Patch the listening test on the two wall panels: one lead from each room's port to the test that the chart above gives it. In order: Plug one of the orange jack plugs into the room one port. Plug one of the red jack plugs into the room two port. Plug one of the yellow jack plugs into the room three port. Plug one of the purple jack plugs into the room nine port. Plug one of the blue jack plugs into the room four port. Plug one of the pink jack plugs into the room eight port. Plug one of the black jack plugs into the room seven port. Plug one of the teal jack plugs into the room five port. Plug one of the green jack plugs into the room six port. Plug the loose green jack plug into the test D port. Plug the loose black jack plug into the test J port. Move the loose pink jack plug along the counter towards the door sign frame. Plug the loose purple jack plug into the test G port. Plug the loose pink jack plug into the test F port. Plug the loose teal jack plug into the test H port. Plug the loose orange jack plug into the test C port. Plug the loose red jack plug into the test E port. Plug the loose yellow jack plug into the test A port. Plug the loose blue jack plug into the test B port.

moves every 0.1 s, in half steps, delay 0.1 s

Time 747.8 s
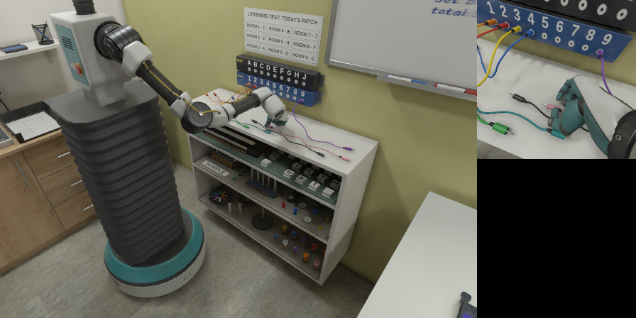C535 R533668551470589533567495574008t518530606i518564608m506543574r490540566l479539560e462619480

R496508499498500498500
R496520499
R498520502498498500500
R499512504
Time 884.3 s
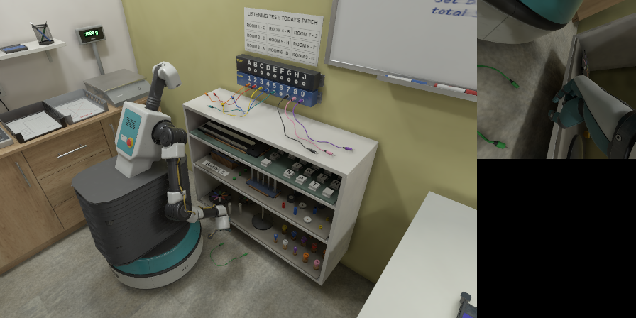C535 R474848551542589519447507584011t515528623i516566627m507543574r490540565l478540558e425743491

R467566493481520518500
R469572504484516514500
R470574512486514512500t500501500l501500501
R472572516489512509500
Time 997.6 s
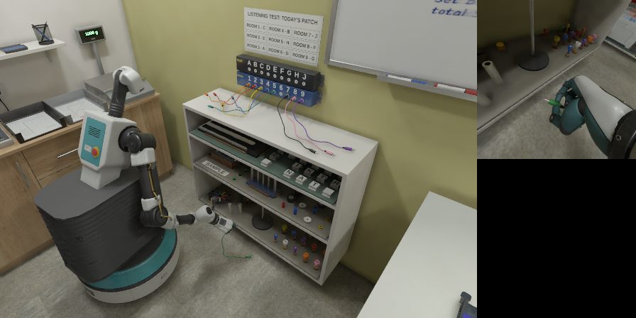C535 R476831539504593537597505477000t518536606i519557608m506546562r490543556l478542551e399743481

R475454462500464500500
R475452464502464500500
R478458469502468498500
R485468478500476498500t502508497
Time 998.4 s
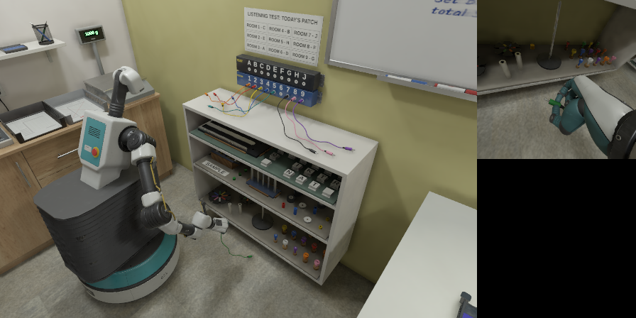C535 R467817527489593535598504520000t518536606i519557607m506546562r490543556l478542551e414717459

Rt501507497e526480504
hold
R500494502
hold
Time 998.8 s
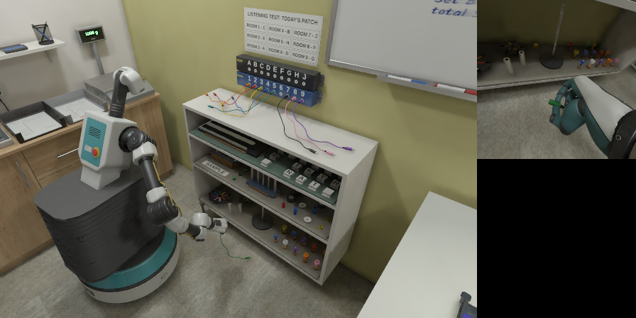C535 R466816526486593534597505524000t517536606i519557607m506546562r490543556l478542551e420711458

hold
R505488509505502495500
R514480518508508489500
R520470527510512485500
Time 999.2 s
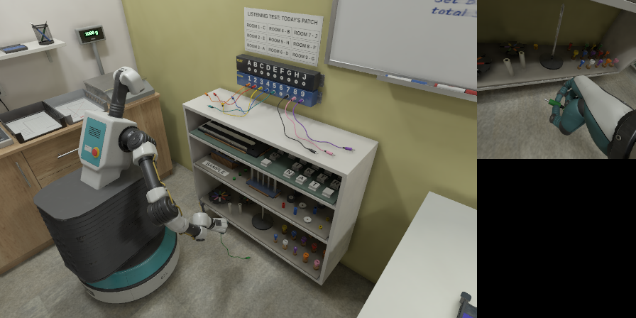C535 R466815526488593535597504524000t517536606i519557607m506546562r490543556l478542551e421711459

R526462532513516482500
R530456532513520478500
R528456528513522478500
R527454522513524480500
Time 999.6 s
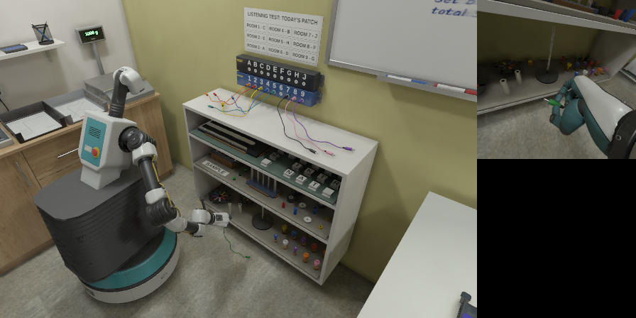C535 R472808533504590544599489512000t517536606i519557607m506546562r490543556l478542551e418714459

R528452516511526479500
R527454512511526481500
R523454507510526483500t502508496i501491494
R520456501510528485500t502507497i501492495
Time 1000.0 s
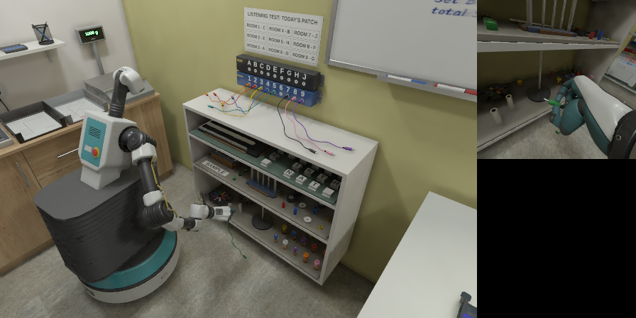C535 R480798537526584548596475492000t517536606i519557607m506546562r490543556l478542551e414718460

R519456497510530485500
R515458494508530487500t502509496i502491494
R512460489508530489500t501507497i501492495
R508462485507532491500t501509496i502491494
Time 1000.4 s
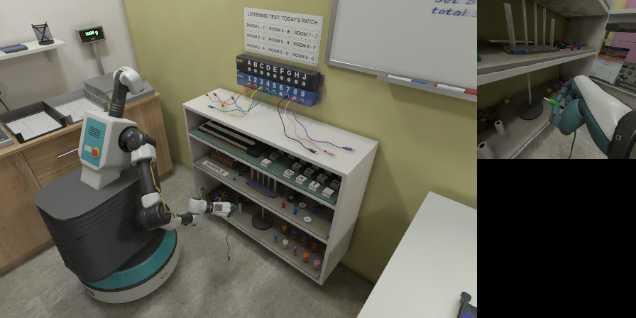C535 R484789536544577546589466471000t518536606i519557607m506546562r490543556l478542551e411721461

R504464482507532491500t501507497i502492495
R501466480505532493500
R499468478505532495500t501508497
R495470475505532497500t502510495i502490493
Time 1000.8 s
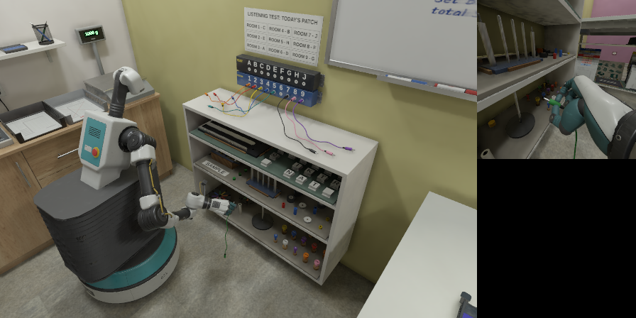C535 R486782532559572538578463449000t518536606i519557607m506546562r490543556l478542551e407725462

R489474474504534499500t502512494i502488492
R487476474504532501500t502514493i500486491
R485480476504528501500t503515492i500485490
R487484480504522501500t503517491i503484488
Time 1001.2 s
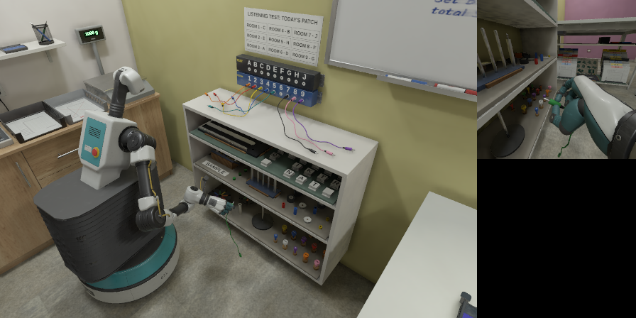C535 R485777526567570525563465430000t518536606i519557607m506546562r490543556l478542551e403729465

R488488486502516500500t503515492i503485489
R493492493500510500500t502510495i502489492
R498496498500504500500t501506498i501492495
hold
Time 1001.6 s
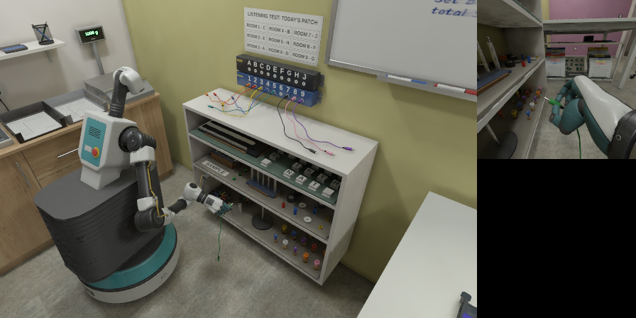C535 R483775523569570517553466422000t518536606i519557607m506546562r490543556l478542551e401731466

Rt501507497
R498496500
hold
hold
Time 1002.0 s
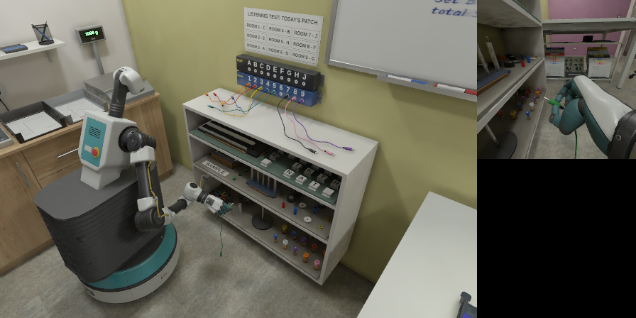C535 R483775523569570517553466422000t518536606i519557607m506546562r490543556l478542551e401731466

hold
hold
hold
hold
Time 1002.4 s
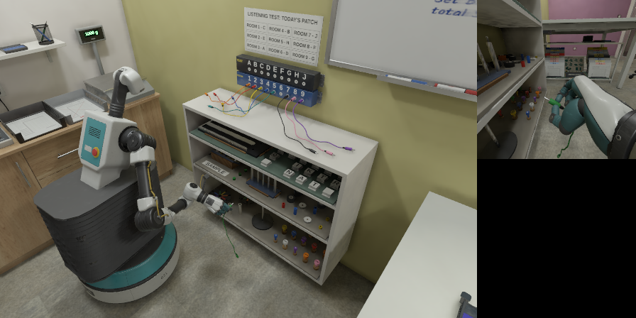C535 R483775523569570517553466422000t518536606i519557607m506546562r490543556l478542551e401731466

hold
hold
hold
hold
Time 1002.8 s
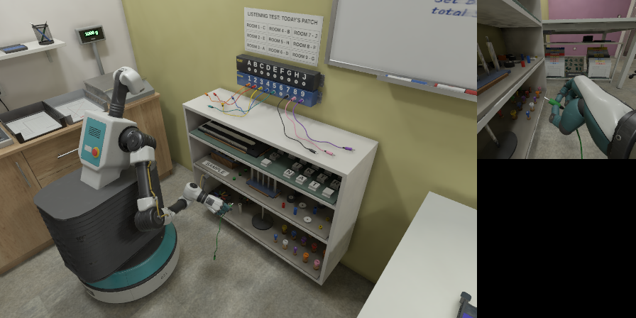C535 R483775523569570517553466422000t518536606i519557607m506546562r490543556l478542551e401731466

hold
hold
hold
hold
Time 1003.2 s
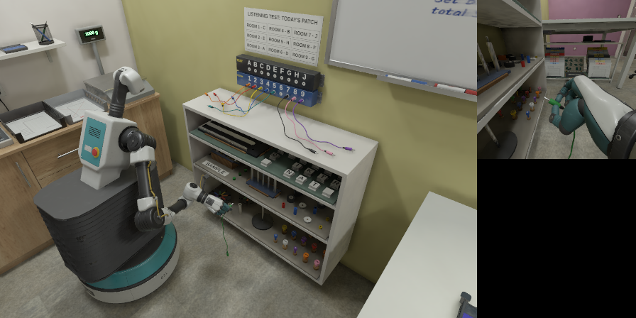C535 R483775523569570517553466422000t518536606i519557607m506546562r490543556l478542551e401731466

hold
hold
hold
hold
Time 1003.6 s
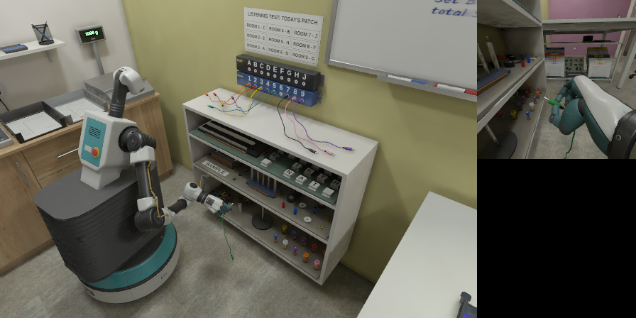C535 R483775523569570517553466422000t518536606i519557607m506546562r490543556l478542551e401731466

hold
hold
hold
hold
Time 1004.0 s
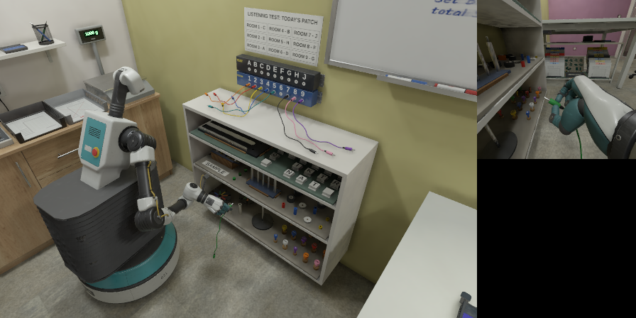C535 R483775523569570517553466422000t518536606i519557607m506546562r490543556l478542551e401731466

R500490502e497498504
R500482502e495492505
R500474502e491486505
R498470500e489480505
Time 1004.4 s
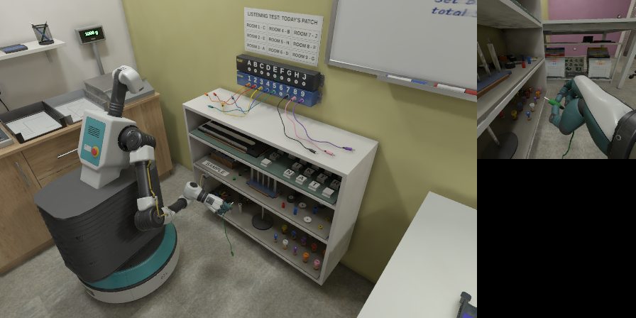C535 R483773523570570517553466422000t518536606i519557607m506546562r490543556l478542551e401730467

R498464500502500498500e489476505
R498458500e489470505
R498454500e489466505
R500446502e491462505
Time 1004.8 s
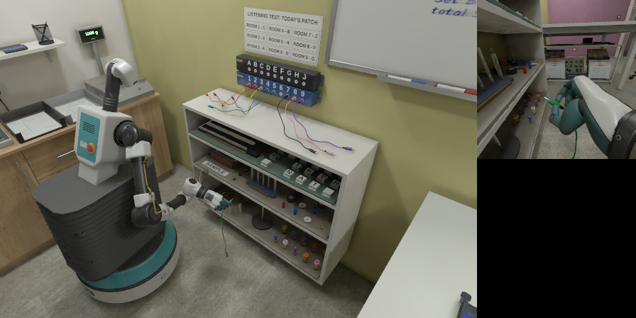C535 R483766523570569518553467422000t518536606i519557607m506546562r490543556l478542551e398725467

R498446500e492460503
R498448500e492462503
R498456500t500507497i502492494e491464505
R500458500e491466507
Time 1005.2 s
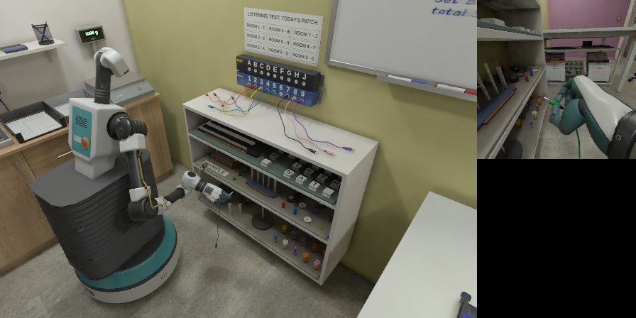C535 R483755523570569518553467422000t518536606i519557607m506546562r490543556l478542551e396716468

R500458500e491464507
R498456500e491462505
R498454500e491462505
R498454500e491460505
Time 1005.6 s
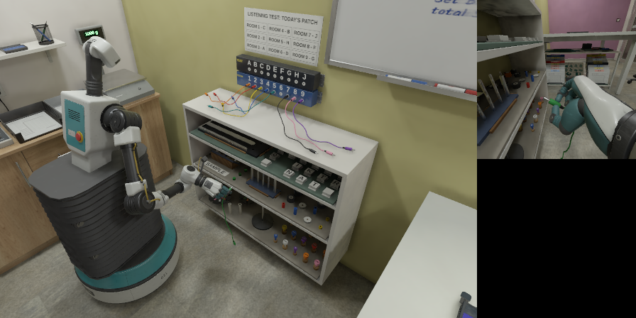C535 R484746524570569518553467422001t518536606i519557607m506546562r490543556l478542551e394709469

R498454500e491460505
R498456500e493460505
R498454500e494460503
R498456500e494460503
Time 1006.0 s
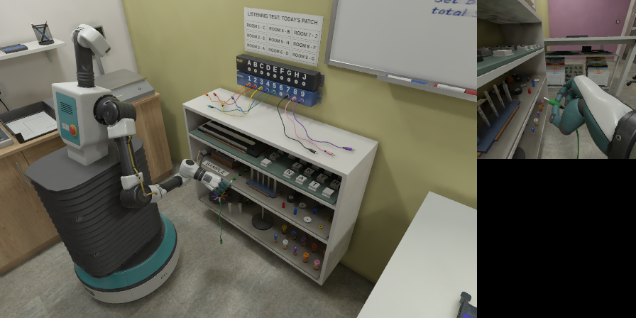C535 R484737524570569518553467422001t518536606i519557607m506546562r490543556l478542551e392700470

R498454500e496460501
R498456500e496462501
R498458500e496462501
R498458500e495462503
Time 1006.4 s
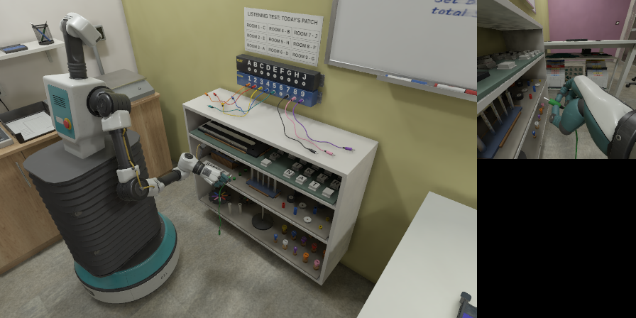C535 R484727523570569518553467422001t518536606i519557607m506546562r490543556l478542551e391692471

R498458500e495462503
R498458500e496460501
R498456500e498460502
R498456502e498460502
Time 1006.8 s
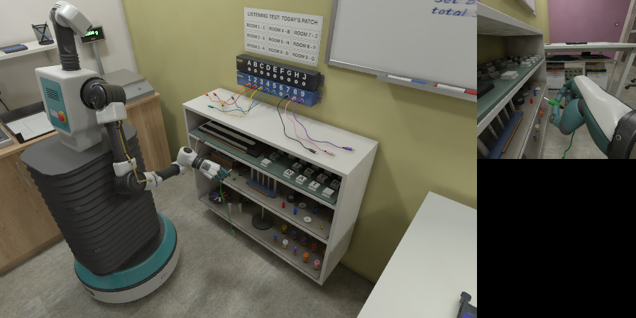C535 R484719523570569518553467422001t518536606i519557607m506546562r490543556l478542551e390683472

R498458502e498460502
R498456500e498460500
R498458500e498460500
R498456500e500460500
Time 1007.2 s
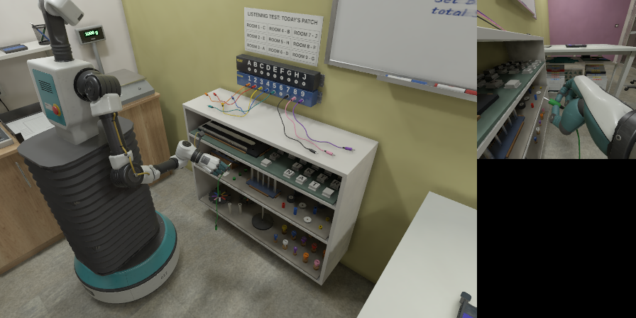C535 R483710523570569518553467422001t518536606i519557607m506546562r490543556l478542551e389675472

R498458500e500460500
R498462500e500462502
R498460502e500460502
R498458502e500460502
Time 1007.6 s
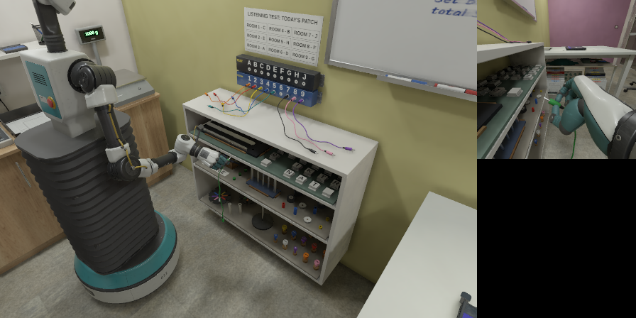C535 R483702523570569518553467422001t518536606i519557607m506546562r490543556l478542551e388667473

R498458500498500502500e500460500
R498456500e500458500
R498456502e500458500
R500456502e500458500
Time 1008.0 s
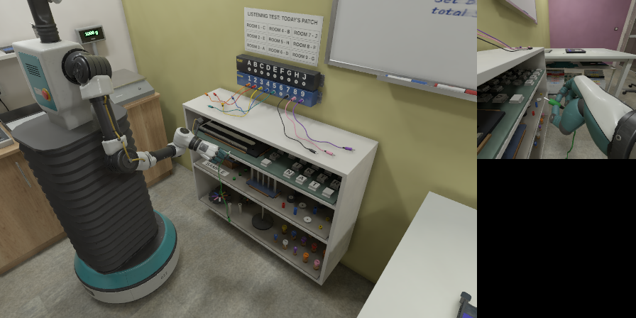C535 R483693523570570517553466422001t518536606i519557607m506546562r490543556l478542551e387658473

R500458502e500458500
R500456502e500456500
R498456500e500456500
R498458500e500456500
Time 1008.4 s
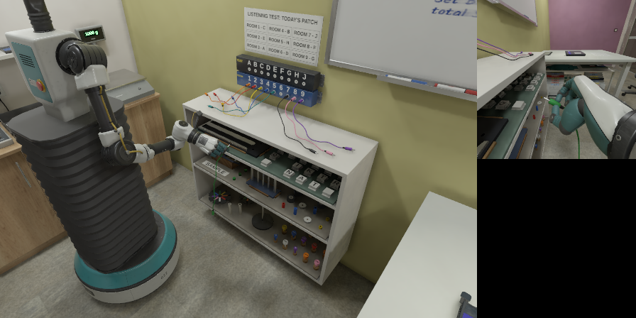C535 R483684523570570517553466422001t518536606i519557607m506546562r490543556l478542551e387649474

R498464502e500458502
R500470502e499462504
R500478502e500472502
R498484502e500484498
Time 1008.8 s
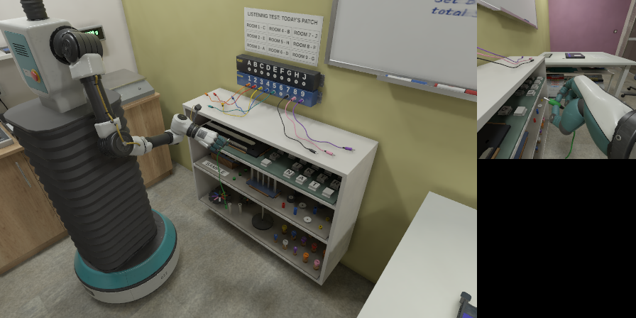C535 R483677523570570517553466422001t518536606i519557607m506546562r490543556l478542551e386640474

R498490502e502494498
hold
hold
hold
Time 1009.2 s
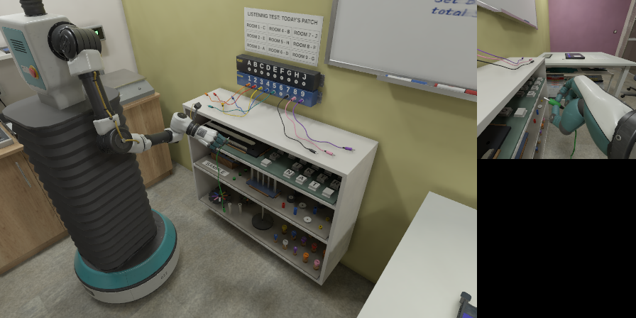C535 R483675523570570517553466422001t518536606i519557607m506546562r490543556l478542551e386638474

hold
hold
hold
hold
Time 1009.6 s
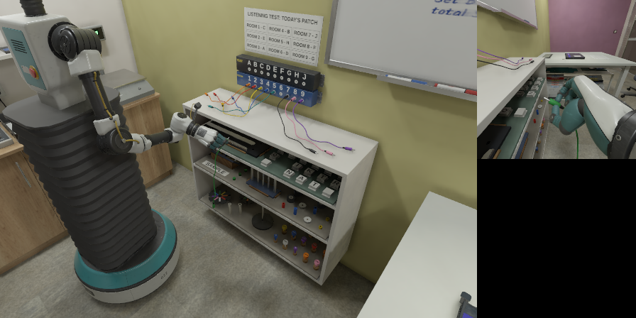C535 R483675523570570517553466422001t518536606i519557607m506546562r490543556l478542551e386638474

hold
hold
hold
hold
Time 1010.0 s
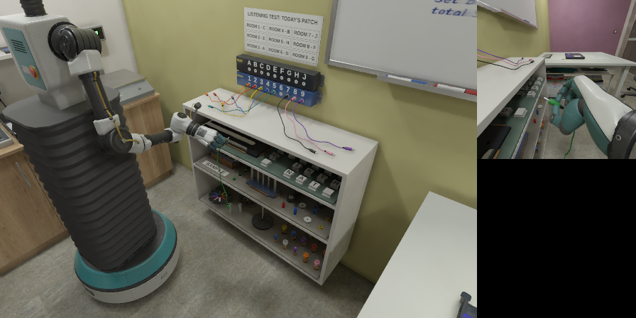C535 R483675523570570517553466422001t518536606i519557607m506546562r490543556l478542551e386638474

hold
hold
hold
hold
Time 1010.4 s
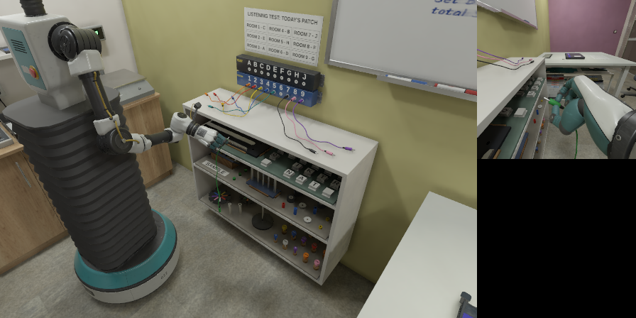C535 R483675523570570517553466422001t518536606i519557607m506546562r490543556l478542551e386638474

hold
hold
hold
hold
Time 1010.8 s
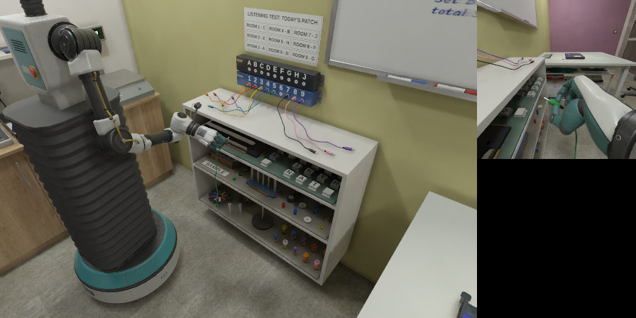C535 R483675523570570517553466422001t518536606i519557607m506546562r490543556l478542551e386638474

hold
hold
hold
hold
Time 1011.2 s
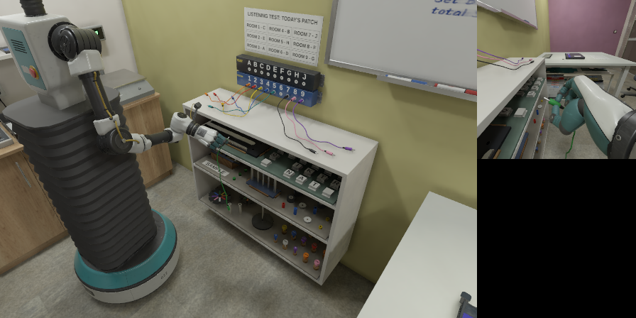C535 R483675523570570517553466422001t518536606i519557607m506546562r490543556l478542551e386638474

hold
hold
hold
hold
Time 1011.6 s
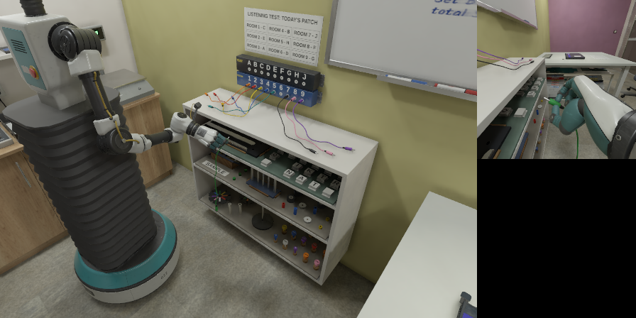C535 R483675523570570517553466422001t518536606i519557607m506546562r490543556l478542551e386638474

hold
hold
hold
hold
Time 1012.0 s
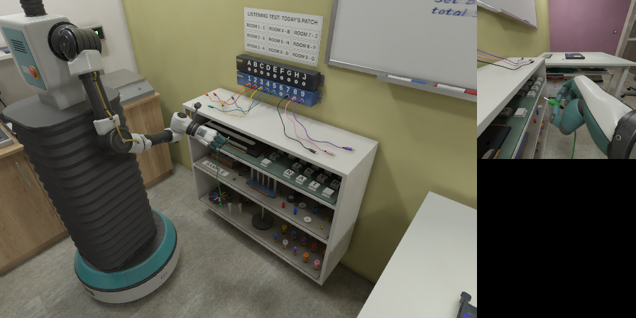C535 R483675523570570517553466422001t518536606i519557607m506546562r490543556l478542551e386638474

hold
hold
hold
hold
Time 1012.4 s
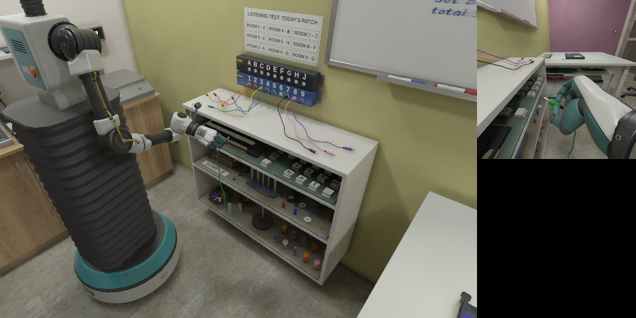C535 R483675523570570517553466422001t518536606i519557607m506546562r490543556l478542551e386638474

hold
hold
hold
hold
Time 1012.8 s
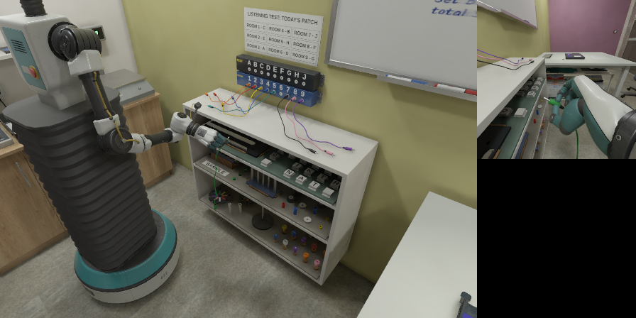C535 R483675523570570517553466422001t518536606i519557607m506546562r490543556l478542551e386638474

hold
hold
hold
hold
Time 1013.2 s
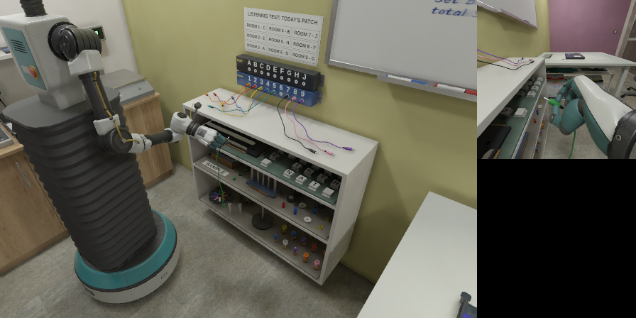C535 R483675523570570517553466422001t518536606i519557607m506546562r490543556l478542551e386638474

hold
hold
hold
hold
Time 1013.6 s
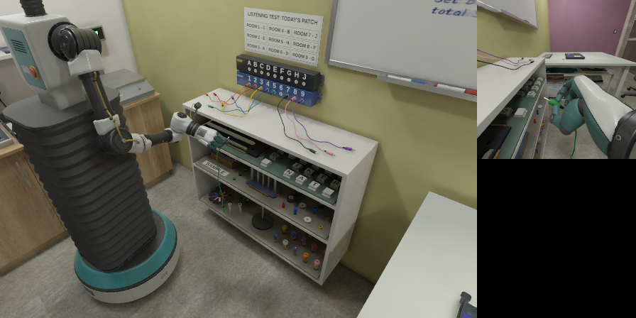C535 R483675523570570517553466422001t518536606i519557607m506546562r490543556l478542551e386638474

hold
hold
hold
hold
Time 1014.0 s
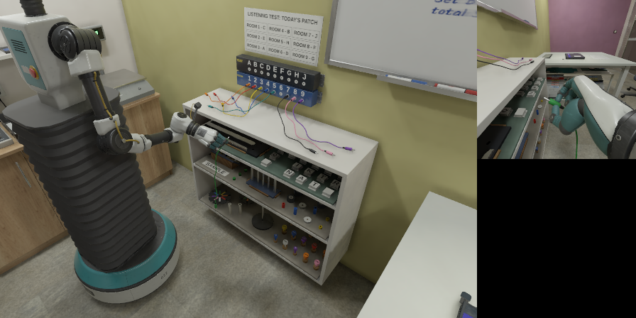C535 R483675523570570517553466422001t518536606i519557607m506546562r490543556l478542551e386638474

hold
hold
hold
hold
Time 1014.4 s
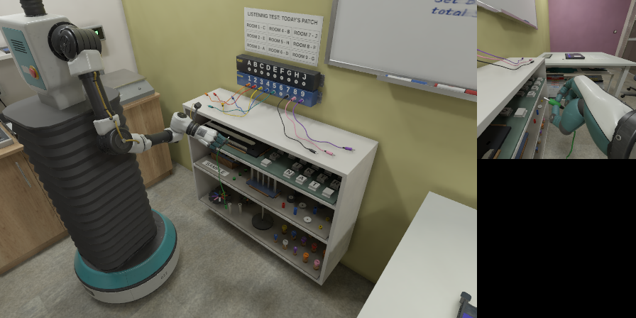C535 R483675523570570517553466422001t518536606i519557607m506546562r490543556l478542551e386638474

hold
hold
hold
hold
